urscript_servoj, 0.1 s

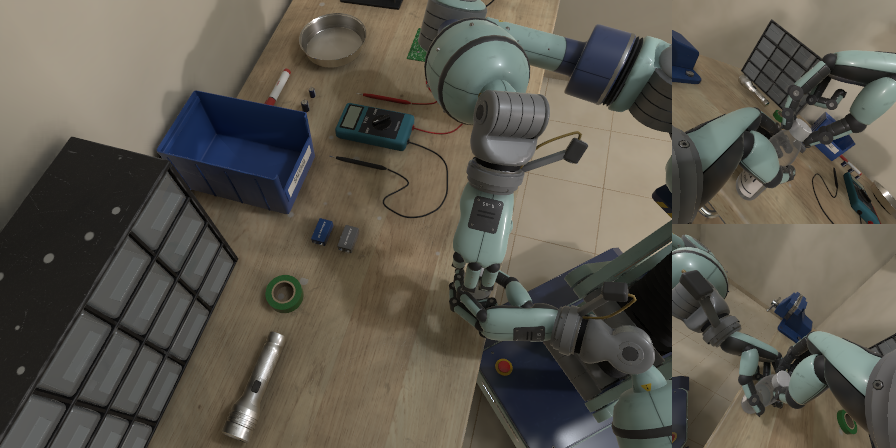R joints 95 55 -67 126 91 -77 29, 442 -133 134, 0 1 -100, 71 71 0, 15, tips 16 32 124, 24 65 125, 6 60 125, -10 43 56. L joints 65 25 -77 128 13 -54 138, 440 -149 78, -1 -95 -30, -100 1 0, 18, tips 15 -29 123, 24 -60 124, 5 -63 124, -10 -43 56. Torso joints 275. Camera 671 58 771, -11 -48 -87, -90 42 -12
servoj([1.6599, 0.9588, -1.1703, 2.1984, 1.5798, -1.3400, 0.5038]) # right
rq_move(214) # right
set_thumb([0.016, 0.032, 0.124]) # right
set_index([0.024, 0.065, 0.125]) # right
set_middle([0.006, 0.060, 0.125]) # right
set_ring([-0.010, 0.043, 0.056]) # right
servoj([1.1370, 0.4432, -1.3446, 2.2330, 0.2272, -0.9353, 2.4109]) # left
rq_move(208) # left
set_thumb([0.015, -0.029, 0.123]) # left
set_index([0.024, -0.060, 0.124]) # left
set_middle([0.005, -0.063, 0.124]) # left
set_ring([-0.010, -0.043, 0.056]) # left
set_torso([0.275])

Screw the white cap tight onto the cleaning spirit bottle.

servoj([1.7030, 0.9492, -1.2117, 2.2322, 1.5087, -1.3723, 0.6839]) # right
rq_move(254) # right
set_thumb([0.021, 0.059, 0.113]) # right
set_index([0.022, 0.051, 0.120]) # right
set_middle([0.006, 0.048, 0.119]) # right
servoj([1.1269, 0.4417, -1.3468, 2.2298, 0.2183, -0.9320, 2.4146]) # left
rq_move(248) # left
set_thumb([0.013, -0.047, 0.118]) # left
set_index([0.023, -0.055, 0.123]) # left
set_middle([0.006, -0.050, 0.117]) # left
set_ring([-0.010, -0.042, 0.056]) # left
